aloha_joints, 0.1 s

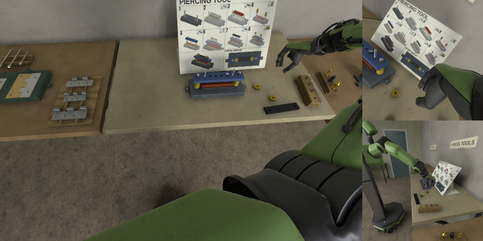R joints -53 110 59 32 118, 472 -628 126, 0 9 -100, 100 -10 -1, 23, tips 15 28 125, 24 65 126, 7 66 126, -10 40 66. Torso joints 726. Base. Camera 113 -25 616, 48 -19 -86, -37 -93 0
[-0.924, 1.924, 1.029, 0.552, 2.055, 0.24, 0.015, 0.028, 0.125, 0.024, 0.065, 0.126, 0.007, 0.066, 0.126, -0.010, 0.040, 0.066, 0.726, 0.000, 0.000, 0.000]

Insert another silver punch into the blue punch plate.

[-0.957, 1.863, 0.926, 0.594, 2.055, 0.24, 0.015, 0.028, 0.125, 0.024, 0.065, 0.126, 0.007, 0.066, 0.125, -0.010, 0.040, 0.066, 0.724, 0.000, 0.000, 0.000]
